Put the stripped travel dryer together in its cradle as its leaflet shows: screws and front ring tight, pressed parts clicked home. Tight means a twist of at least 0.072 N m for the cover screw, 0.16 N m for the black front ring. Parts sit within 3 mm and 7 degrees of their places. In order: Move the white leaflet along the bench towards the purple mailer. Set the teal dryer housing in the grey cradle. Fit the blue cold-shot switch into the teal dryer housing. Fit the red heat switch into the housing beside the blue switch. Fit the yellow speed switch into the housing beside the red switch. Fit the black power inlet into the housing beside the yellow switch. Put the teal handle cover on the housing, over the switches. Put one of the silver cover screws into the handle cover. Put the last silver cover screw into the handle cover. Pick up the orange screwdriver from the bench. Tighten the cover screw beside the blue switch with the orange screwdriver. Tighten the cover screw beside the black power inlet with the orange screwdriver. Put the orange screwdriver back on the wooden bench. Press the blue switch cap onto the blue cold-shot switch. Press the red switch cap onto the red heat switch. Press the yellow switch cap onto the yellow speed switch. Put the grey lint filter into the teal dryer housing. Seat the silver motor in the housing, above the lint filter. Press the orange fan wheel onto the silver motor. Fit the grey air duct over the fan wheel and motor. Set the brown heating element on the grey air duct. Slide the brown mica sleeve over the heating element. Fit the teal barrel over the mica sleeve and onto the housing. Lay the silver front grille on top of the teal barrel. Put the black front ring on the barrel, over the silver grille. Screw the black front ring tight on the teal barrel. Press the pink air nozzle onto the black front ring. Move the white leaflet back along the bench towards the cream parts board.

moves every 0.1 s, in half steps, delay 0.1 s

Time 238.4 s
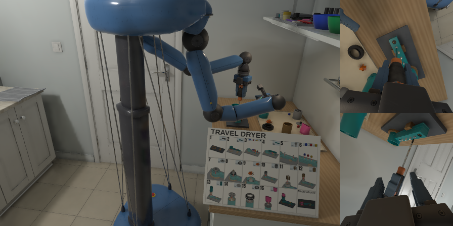C524 R616626583481534592423553464056e548618524 L605627605500600500415500553031e526581604

L500500500500394500500
L500498500500394500500
L500498500500394500500
L500500500500402500500
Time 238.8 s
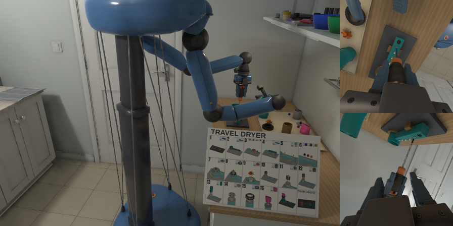C524 R616626583481534592423553464056e548618524 L605627605500600500403500475031e526581604

L500508500500440500500
L500514500500480500500
hold
hold
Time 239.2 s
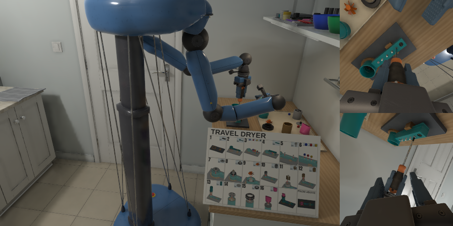C524 R616626583481534592423553464056e548618524 L605629605500600500413500450031e526582604

L500502500
hold
L500502500500508500500
L500502500500548500500
L498502500500590500500
L498502500500608500500
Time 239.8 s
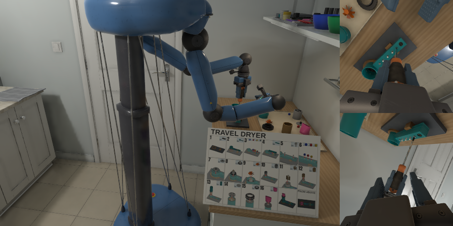C524 R616626583481534592423553464056e548618524 L605629605500600500404500473031e526582604

L498502500500614500500
L498502500500614500500
L498502500500614500500
L498502500500614500500
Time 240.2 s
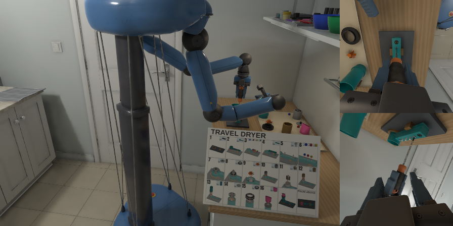C524 R616626583481534592423553464056e548618524 L605629605500600500417500556031e526582604

L498502502500606500500
L498502502500564500500
L498502500500522500500
hold
